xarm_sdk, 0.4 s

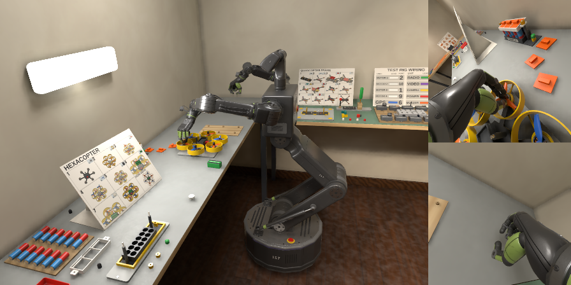R 399 -393 1009, 1 0 -100, 94 -34 1, 11, tips 17 29 106, 18 65 108, 6 44 74, -10 40 66, -21 39 59. L 558 198 883, 2 6 -100, -31 -95 -6, 9, tips 15 -32 125, 24 -55 126, 7 -58 125, -10 -40 66, -21 -39 60. Base. Camera -224 1730 1590, 33 -86 -39, -94 -33 -8
right.set_servo_cartesian([399.2, -393.4, 1008.9, 179.5, -0.4, 70.0])
right.set_gripper_position(94)
right.move_thumb(17.4, 28.9, 106.4)
right.move_index(17.7, 65.1, 107.8)
right.move_middle(5.8, 43.9, 73.8)
right.move_ring(-9.7, 40.0, 66.0)
right.move_little(-21.2, 38.7, 59.2)
left.set_servo_cartesian([557.6, 197.6, 882.9, -176.4, -0.1, -18.1])
left.set_gripper_position(83)
left.move_thumb(14.9, -32.4, 124.6)
left.move_index(24.2, -55.4, 125.8)
left.move_middle(6.5, -58.2, 125.4)
left.move_ring(-9.8, -40.1, 66.2)
left.move_little(-20.9, -38.7, 59.7)
base.move(0.0, 0.0, 0.0)

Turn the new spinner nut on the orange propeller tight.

right.set_servo_cartesian([398.8, -393.5, 1009.1, 179.5, -0.4, 70.1])
right.set_gripper_position(93)
right.move_thumb(17.4, 28.7, 106.5)
right.move_index(17.1, 64.6, 107.6)
right.move_middle(5.7, 43.9, 73.2)
right.move_ring(-9.7, 39.9, 65.7)
right.move_little(-21.0, 38.7, 59.3)
left.set_servo_cartesian([557.3, 198.2, 881.9, -176.7, -0.2, -58.4])
left.set_gripper_position(4)
left.move_thumb(16.0, -48.3, 119.9)
left.move_index(22.1, -49.4, 122.8)
left.move_middle(5.5, -53.6, 122.8)
left.move_ring(-9.8, -40.0, 61.5)
left.move_little(-20.0, -38.8, 55.6)
